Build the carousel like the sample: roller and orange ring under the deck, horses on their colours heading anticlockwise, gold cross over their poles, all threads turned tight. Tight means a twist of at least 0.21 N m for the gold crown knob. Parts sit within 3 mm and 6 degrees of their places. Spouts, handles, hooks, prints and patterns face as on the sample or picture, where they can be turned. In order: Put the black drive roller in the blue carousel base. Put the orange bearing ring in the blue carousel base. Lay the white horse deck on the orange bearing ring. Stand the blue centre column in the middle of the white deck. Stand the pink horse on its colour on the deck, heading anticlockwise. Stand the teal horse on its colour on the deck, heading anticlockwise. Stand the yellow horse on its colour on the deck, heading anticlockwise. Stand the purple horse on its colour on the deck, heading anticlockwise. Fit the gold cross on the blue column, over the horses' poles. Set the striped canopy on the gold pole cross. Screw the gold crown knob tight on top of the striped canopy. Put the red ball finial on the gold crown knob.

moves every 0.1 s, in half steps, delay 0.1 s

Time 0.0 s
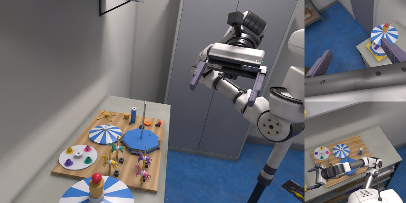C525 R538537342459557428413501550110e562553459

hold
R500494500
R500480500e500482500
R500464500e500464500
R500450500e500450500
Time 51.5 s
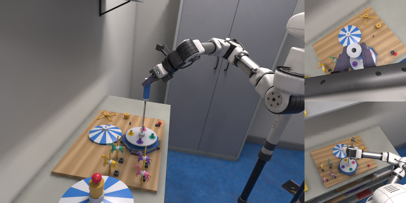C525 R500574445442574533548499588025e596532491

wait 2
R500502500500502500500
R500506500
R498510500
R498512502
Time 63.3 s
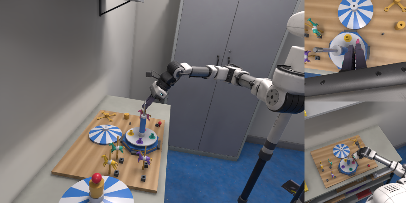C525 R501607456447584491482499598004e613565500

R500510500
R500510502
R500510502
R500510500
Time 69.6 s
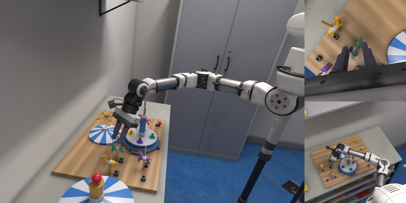C525 R477625410472591471428500569020e568570477

hold
hold
hold
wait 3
R500486500
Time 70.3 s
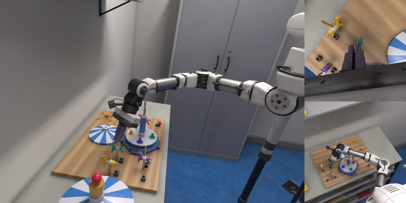C525 R477625410472591471428500569003e568570477

R502472502
R507462503
R513460504500504502500
R526462507500512500500
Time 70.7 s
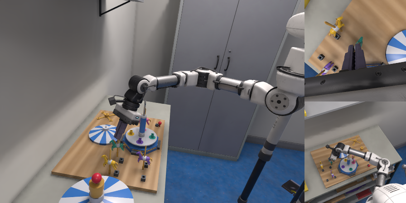C525 R478619410472591471428500569003e569566479

R537464513500524500500
R544468516500532500500
R542474516500538500500
R536480515500538500500
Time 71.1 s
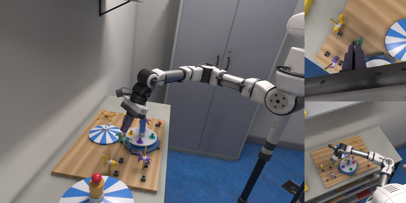C525 R485612413467591476441500581003e575561484

R531486514500540500500
R527488513500540500500
R523488514500540498500
R521490512500538498500
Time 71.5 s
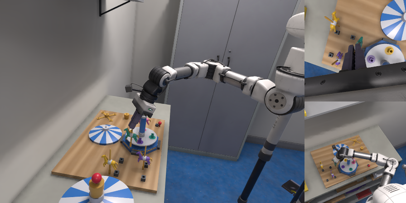C525 R491609416461591486466499594003e579557487

R519490513500538500500
R517492513500538500500
R517492513500540500500
R517494513500540500500
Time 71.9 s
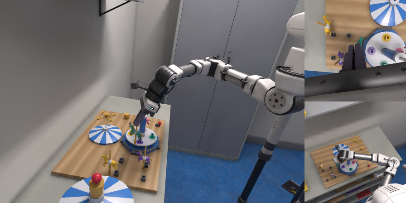C525 R495607418460591497492500600003e580554487

R517494513500540500500
R515494513500538498500
R515494513500538498500
R518494517502540500500
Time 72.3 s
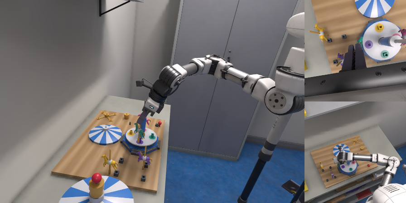C525 R498606421461592508519500598003e579552486

R522492518502540500500
R524492520500540500500
R525492522500538500500
R524492528500538500500
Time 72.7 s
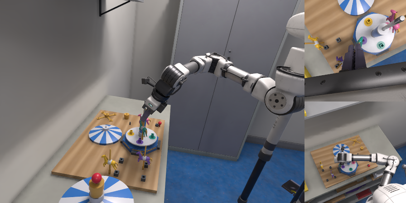C525 R503605425464591519546499589003e578549486

R524492530500540498500e502500502
R525494532500540498500
R524496536500540500500
R525500544500538500500
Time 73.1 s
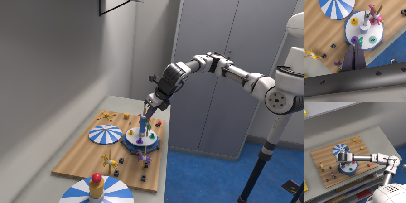C525 R508603431471592528568499573003e580549486

R526502550500538500500
R524508550500532500500
R521514545502526500500
R515520532500514500500
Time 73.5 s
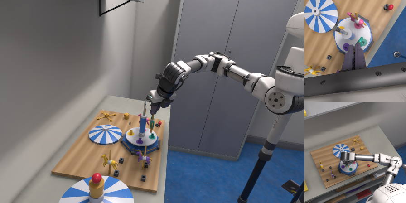C525 R513604441479592534584499554003e585549489

R509522516
R504516507
hold
hold
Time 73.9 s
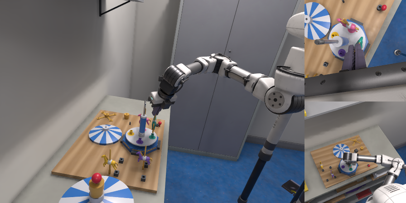C525 R514608444480592535586500551003e586551491

hold
R500502498
R502506498502500500500
R502508498
R502510500
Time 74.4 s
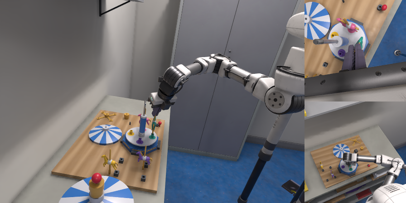C525 R514609444480591536586499551003e586551490

R500510500
R500510500
R500510500
R500510500
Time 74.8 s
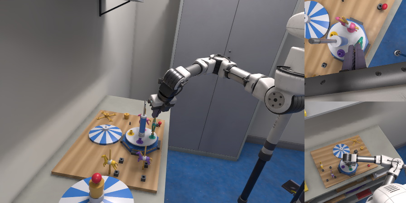C525 R514611444480591535586499551003e586552490

R500510500
R500510500
R500510500
R500510500
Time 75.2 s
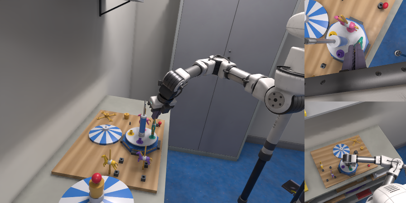C525 R514613444480591535586499551003e586553490

R500508500
R500506500
hold
hold
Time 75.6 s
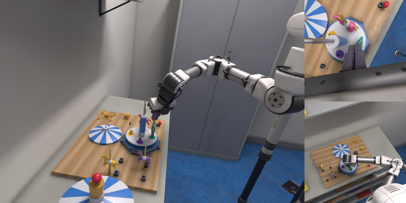C525 R514614444480591535586499551003e586554490

hold
R500500500500500500518
hold
hold
hold
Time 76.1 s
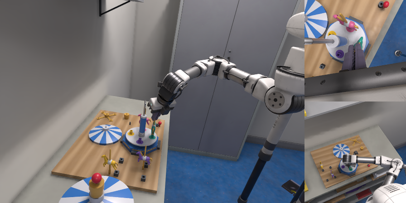C525 R514614444480591535586499551003e586554490

hold
hold
hold
hold
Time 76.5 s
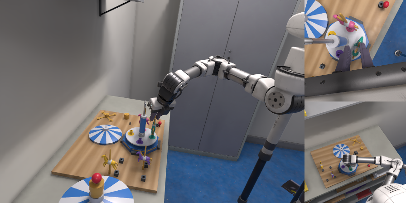C525 R514614444480591535586499551021e586554490

hold
hold
hold
hold
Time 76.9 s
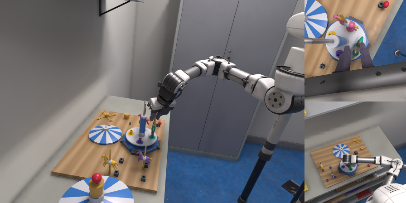C525 R514614444480591535586499551021e586554490

hold
R503484495
R506470489500500500509
R507458484
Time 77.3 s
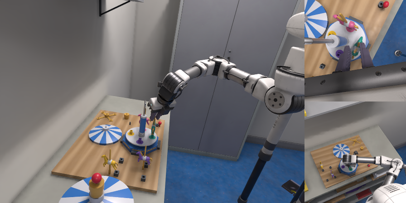C525 R515611443480591535586499551021e585552490

R505460485e495464493
R499470484e489456488
R492484479e485462487
R479496465502498502500
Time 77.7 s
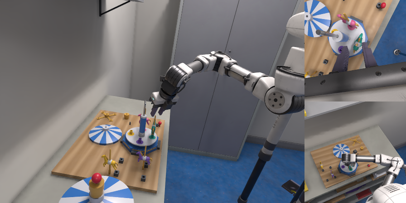C525 R515605439480591536586499551030e583545488

R465504448502494502500
R452510432505484503500
R444512424509476506500
R444512422512470510500
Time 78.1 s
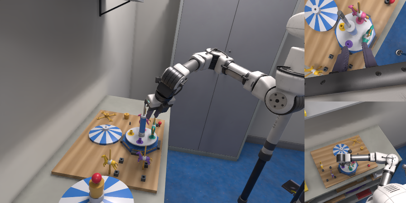C525 R506606427475589537581499559030e571545480

R444510424512466510500
R447508429510464510500
R447508431511464512500
R447510427511466512500
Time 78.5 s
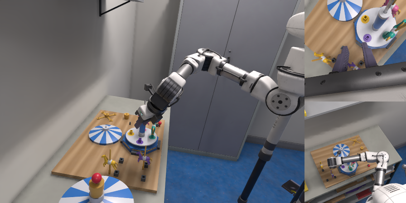C525 R495608412460584536565498576030e561544470

R443512420509466513500
R441514418506470511500
R442516422506476509500
R448520433504484507500
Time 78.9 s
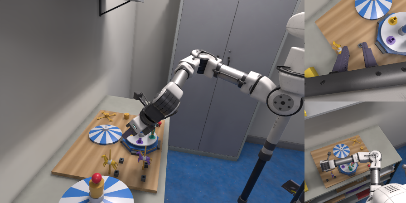C525 R484611396447579531548498588030e552546458

R457526449
R470526473500496502500
R482524489
R491514498
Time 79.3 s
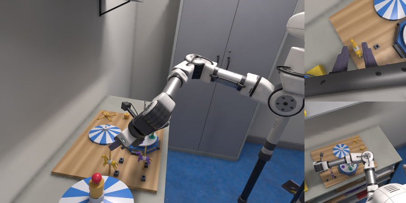C525 R477616389444578529544498590030e548550451

R498506500
hold
hold
hold
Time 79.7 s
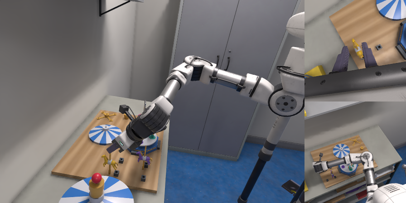C525 R477617389444578529544498590030e548551451

R493510504
R487522507
R483532507
R483532507
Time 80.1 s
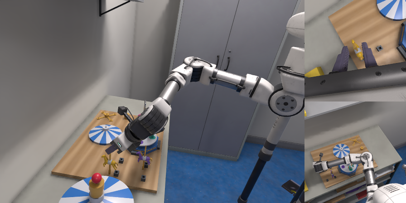C525 R474622391444578529544498590030e547553451

R487524507
R491516506
R495508503
R498504500
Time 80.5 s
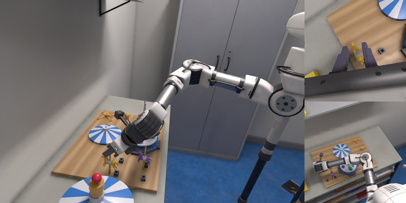C525 R472624392444578529544498590030e547555451

hold
R500500500500500500470
R500500500
hold
hold
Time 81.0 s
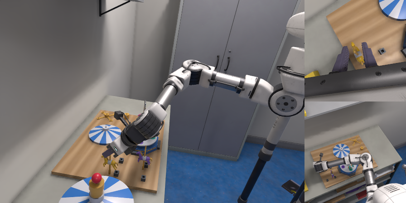C525 R472625391444578529544498590010e547555451

hold
hold
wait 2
R500486500
R498472502
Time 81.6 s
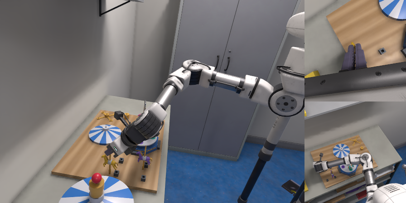C525 R472625391444578529544498590004e547555451

R500460508
R499458515500498500500
R496456529500488500500
R493458544500480500500
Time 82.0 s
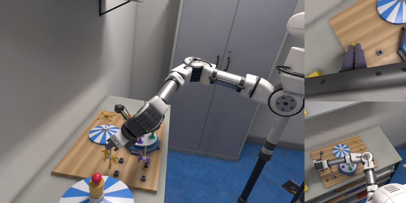C525 R472617393444578529543498590004e549550454

R491458557498470500500
R491462559498464500500
R492466553500460502500
R494472542500460502500
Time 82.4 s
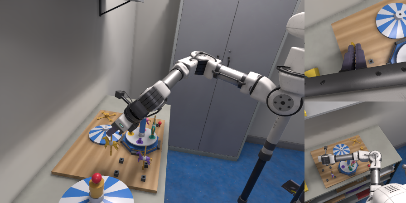C525 R470608405438577513519499598004e560545468

R497478535500460500500e551484551
R498482531500460500500e547486544
R501484526500460500500
R503486524498460500500
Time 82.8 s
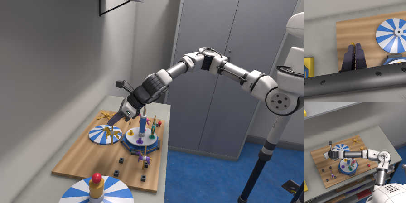C525 R470604412437577495491499600004e569543478

R503488524498460500500
R505490524500458500500
R504490522500458500500
R506490521500460500500
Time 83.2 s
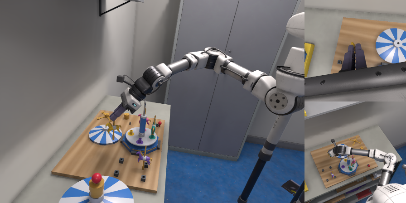C525 R471602416440577479467499594004e577544484

R509492523500460500500
R511494524500460500500
R511494526500458500500
R514496530500458500500
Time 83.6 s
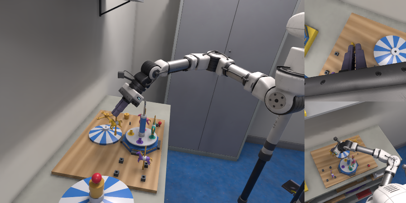C525 R472600420448577463442500582004e581551488

R519496533500458500500
R522498536500460502500
R526502540500460502500
R531506543500460500500
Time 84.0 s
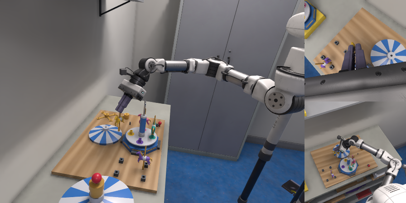C525 R476599427460576450422500562004e584559490

R540512549500460500500
R546516554500462500500
R543522551500470500500
R535526540500480498500
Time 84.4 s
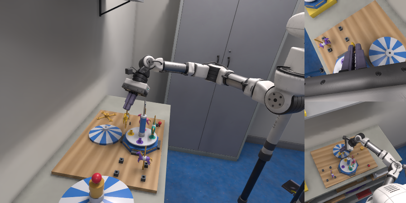C525 R484602437474576440408500539004e588566491

R522528528500490500500
R511526516
R503516505502498500500
hold
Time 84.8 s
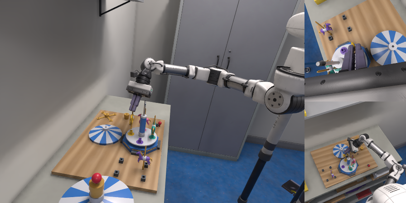C525 R488607442478576439406500533004e590569492

R500502500
hold
hold
R500502498500502500500
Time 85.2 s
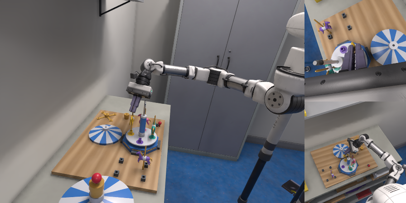C525 R488607442479576439405500532004e590568492

R500506498502504500500
R500510498502504500500
R498512500
R500512500500502500500
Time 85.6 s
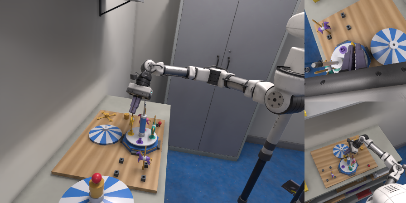C525 R488609442478577440406500534004e590569492

R500512500
R500512500
R500512502
R500512500
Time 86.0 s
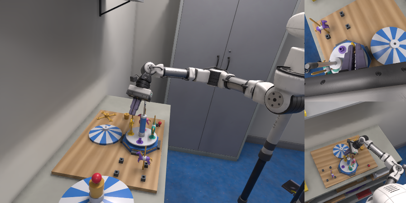C525 R488612442478577440406500535004e590570492

R500512500
R500510500
hold
hold
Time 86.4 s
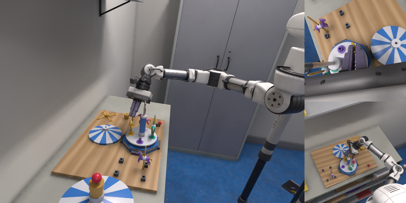C525 R488613442477577440406500535004e590571492

hold
R500500500500500500517
hold
hold
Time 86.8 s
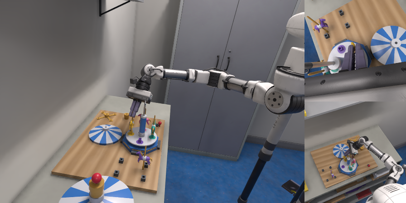C525 R488613442477577440406500535005e590571492

hold
hold
hold
hold
